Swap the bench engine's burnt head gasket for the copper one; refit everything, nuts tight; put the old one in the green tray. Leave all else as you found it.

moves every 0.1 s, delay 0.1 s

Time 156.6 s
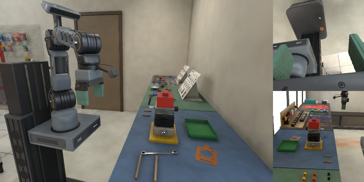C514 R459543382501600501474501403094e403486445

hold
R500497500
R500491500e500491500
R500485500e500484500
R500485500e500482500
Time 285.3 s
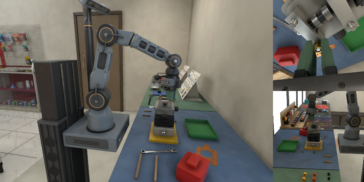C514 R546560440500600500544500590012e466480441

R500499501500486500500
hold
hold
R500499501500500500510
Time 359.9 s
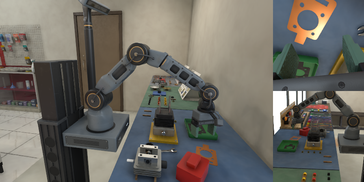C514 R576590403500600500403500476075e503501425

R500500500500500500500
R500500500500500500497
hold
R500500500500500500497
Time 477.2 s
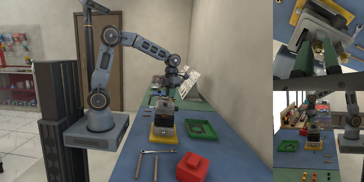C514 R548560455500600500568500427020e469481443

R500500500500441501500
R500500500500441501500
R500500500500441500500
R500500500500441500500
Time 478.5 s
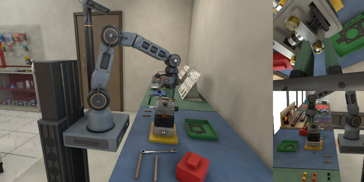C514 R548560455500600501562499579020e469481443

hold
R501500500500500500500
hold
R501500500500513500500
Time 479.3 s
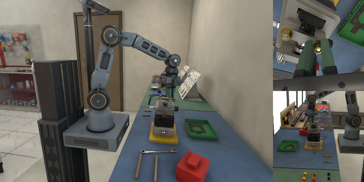C514 R548560454500600500599500513012e469481443

R501500501500560499500
R501500501500560499500
R502500501500560499500
R502500501500560499500
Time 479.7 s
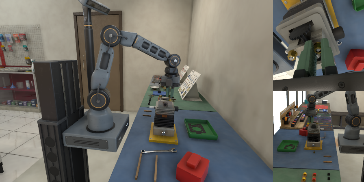C514 R548560454500600500581500441012e469481443

R502500501500560499500
R502500501500560499500
R502500500500560499500
R502500500500560498500
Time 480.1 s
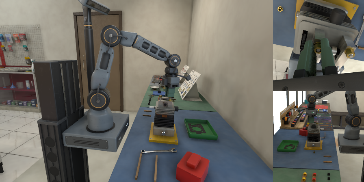C514 R548560455499600500507500400012e469481443

R502500500499560498500
R502500500500560499500
R502500500500560499500
R502500500500560499500
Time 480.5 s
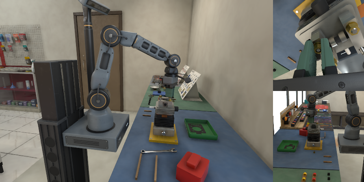C514 R548560455500600500421500439012e469481443

R502500499500560499500
R502500499500560499500
R502500499500560499500
R502500499499560499500
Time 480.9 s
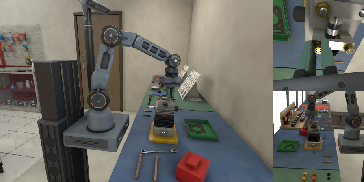C514 R548560455499600501401499510012e469481443

R501500499499560499500
R501500499500560499500
R501500499500560499500
R501500499499546499500
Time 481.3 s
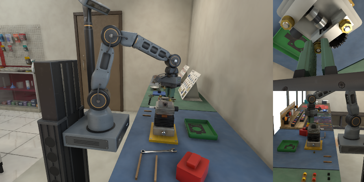C514 R548560455499600501452499588012e469481443

R501500499499523499500
hold
hold
R501500500500500500510
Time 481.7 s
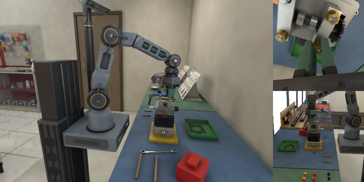C514 R548560455500600500463500593012e469481443

R501500500500500500508
hold
hold
R500500499500495500500
R499500499500475500500
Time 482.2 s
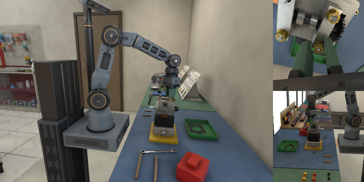C514 R548560455500600500461500592020e469481443

R499500500500454500500
R500499500500443500500
R500499500500441500500
R500500500500441501500
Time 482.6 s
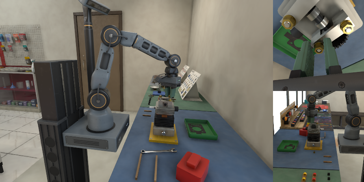C514 R548560455500600500413500550020e469481443

R500500500500441501500
R501500500500440500500
R500500500500440500500
R499500500500441501500
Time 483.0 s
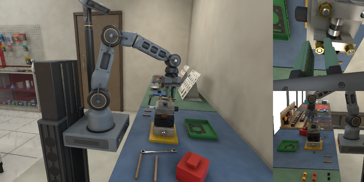C514 R548560455500600500406500465020e469481443

R500500500500441501500
R501500500500441500500
R500500500500441500500
R499500500500441501500
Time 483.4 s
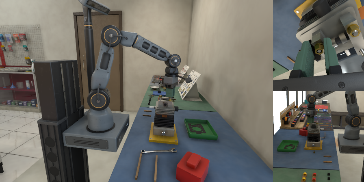C514 R548560455500600500476500403020e469481443

R500500500500441501500
R501500500500441500500
R500500500500440500500
R499500500500440500500
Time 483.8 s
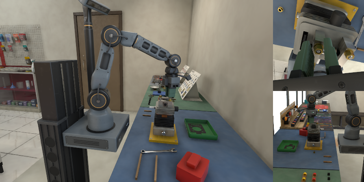C514 R548560455500600500559500420020e469481443

R500500500500441500500
R500500500499441500500
R500500500499441501500
R500500500500441501500
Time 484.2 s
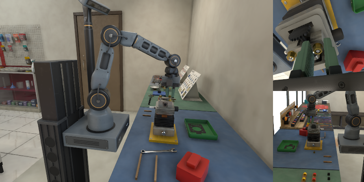C514 R548560455500600500600500494020e469481443

R500500499500441501500
R500500499500441500500
R500500500500444500480
R500500500500465500500
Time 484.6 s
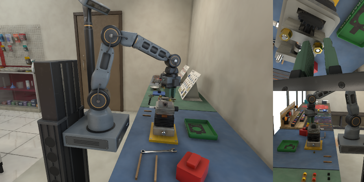C514 R548560455500600500577500564020e469481443

R500500500500487500500
hold
hold
hold
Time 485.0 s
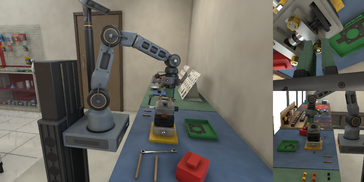C514 R548560454500600500562500579013e469481443

R501500500500504500500
R501500500500524500500
R501500501500546500500
R501500501500557499500
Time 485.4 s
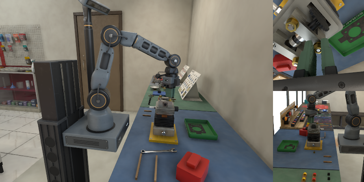C514 R548560454500600500584500554012e469481443

R501500501500560499500
R501500501500560499500
R501500501500560499500
R502500501500560499500
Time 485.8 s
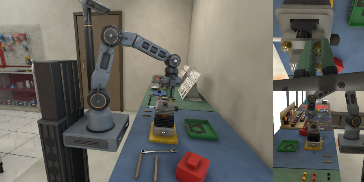C514 R548560454500600500596500470012e469481443

R502500501500560499500
R502500501500560499500
R502500501500560498500
R502500501500560498500
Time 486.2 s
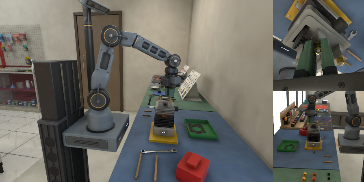C514 R548560455499600500539500408012e469481443

R502500500500560499500
R502500500500560499500
R502500500500560499500
R502500500500560499500
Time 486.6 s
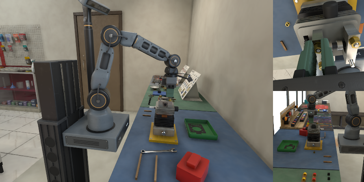C514 R548560455499600500455500411012e469481443

R502500500500560499500
R502500499500561498500
R502500499499561498500
R502500499499560499500
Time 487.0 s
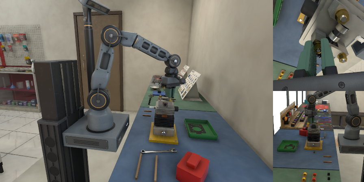C514 R548561455500600500405500468012e469481443

R502500499500560499500
R501500499500560499500
R501500499500560499500
R501500499500560499500
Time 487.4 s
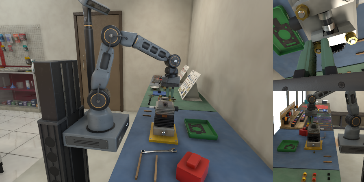C514 R548561455500600500414499552012e469481443

R501500499500555499500
R501500499500535499500
hold
R501500500499502500500
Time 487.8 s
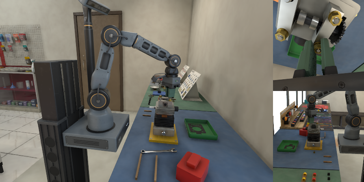C514 R548561455500600501463499593012e469481443

hold
hold
R501500499500500499510
R501500499500500499508
